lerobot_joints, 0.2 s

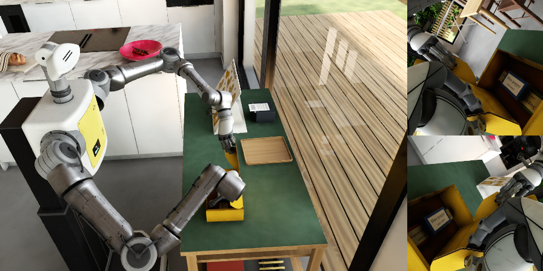R joints 41 42 -31 103 86 -70 -62, 654 -133 1004, 33 19 -92, -23 97 12, 0, tips 18 44 131, 24 56 132, 8 63 132, -11 46 61. L joints 71 59 -77 103 113 -35 -67, 655 123 1006, 34 -19 -92, 23 97 -11, 0, tips 18 -44 131, 24 -56 132, 8 -63 133, -11 -46 60. Torso joints 808. Base. Camera 568 -995 1967, -2 79 -61, 100 -1 -5
{"right_j1.pos": 41.4, "right_j2.pos": 42.3, "right_j3.pos": -30.6, "right_j4.pos": 102.9, "right_j5.pos": 86.4, "right_j6.pos": -70.1, "right_j7.pos": -62.3, "right_grip.pos": 0, "right_thumb_x.pos": 17.8, "right_thumb_y.pos": 44.2, "right_thumb_z.pos": 130.6, "right_index_x.pos": 24.1, "right_index_y.pos": 56.4, "right_index_z.pos": 131.7, "right_middle_x.pos": 8.0, "right_middle_y.pos": 63.4, "right_middle_z.pos": 132.4, "right_ring_x.pos": -10.6, "right_ring_y.pos": 45.6, "right_ring_z.pos": 60.9, "left_j1.pos": 70.9, "left_j2.pos": 59.4, "left_j3.pos": -77.4, "left_j4.pos": 103.5, "left_j5.pos": 112.6, "left_j6.pos": -35.0, "left_j7.pos": -67.3, "left_grip.pos": 0, "left_thumb_x.pos": 17.8, "left_thumb_y.pos": -44.4, "left_thumb_z.pos": 131.1, "left_index_x.pos": 24.2, "left_index_y.pos": -56.2, "left_index_z.pos": 132.3, "left_middle_x.pos": 7.6, "left_middle_y.pos": -63.3, "left_middle_z.pos": 133.1, "left_ring_x.pos": -10.6, "left_ring_y.pos": -45.8, "left_ring_z.pos": 59.7, "t1.pos": 807.6, "forward.pos": 0.0, "left.pos": 0.0, "turn_left.pos": 0.0}

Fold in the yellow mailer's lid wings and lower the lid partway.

{"right_j1.pos": 40.0, "right_j2.pos": 42.1, "right_j3.pos": -33.3, "right_j4.pos": 108.4, "right_j5.pos": 75.3, "right_j6.pos": -66.5, "right_j7.pos": -49.9, "right_grip.pos": 0, "right_thumb_x.pos": 18.9, "right_thumb_y.pos": 70.3, "right_thumb_z.pos": 118.5, "right_index_x.pos": 21.9, "right_index_y.pos": 45.9, "right_index_z.pos": 127.8, "right_middle_x.pos": 5.1, "right_middle_y.pos": 46.3, "right_middle_z.pos": 124.8, "right_ring_x.pos": -10.6, "right_ring_y.pos": 45.5, "right_ring_z.pos": 60.9, "left_j1.pos": 76.7, "left_j2.pos": 60.0, "left_j3.pos": -89.4, "left_j4.pos": 110.3, "left_j5.pos": 91.2, "left_j6.pos": -23.8, "left_j7.pos": -40.6, "left_grip.pos": 0, "left_thumb_x.pos": 18.8, "left_thumb_y.pos": -72.4, "left_thumb_z.pos": 117.1, "left_index_x.pos": 22.2, "left_index_y.pos": -43.2, "left_index_z.pos": 126.3, "left_middle_x.pos": 5.6, "left_middle_y.pos": -46.2, "left_middle_z.pos": 124.8, "left_ring_x.pos": -10.6, "left_ring_y.pos": -45.9, "left_ring_z.pos": 60.2, "t1.pos": 807.5, "forward.pos": 0.0, "left.pos": 0.0, "turn_left.pos": 0.0}
